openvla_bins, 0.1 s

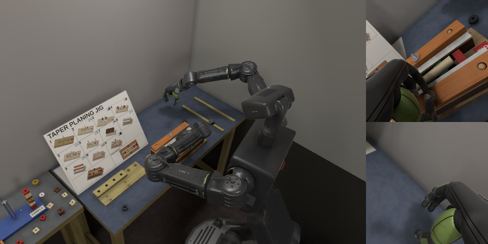R -70 -116 1674, -7 72 69, -85 -41 34, 41, tips 15 19 124, 24 75 125, 6 74 126, -10 40 66, -21 39 59. L 12 124 1509, -5 74 68, 75 47 -46, 10, tips 17 -26 107, 18 -58 109, 7 -43 68, -10 -41 60, -22 -40 55. Base. Camera 1204, 7 -73 -68

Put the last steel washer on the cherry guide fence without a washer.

128 128 128 128 128 128 109 128 128 128 128 128 128 128 128 128 128 128 128 128 128 128 128 128 128 128 128 128 30 128 129 128 128 126 128 128 128 128 128 128 128 128 128 128 128 128 128
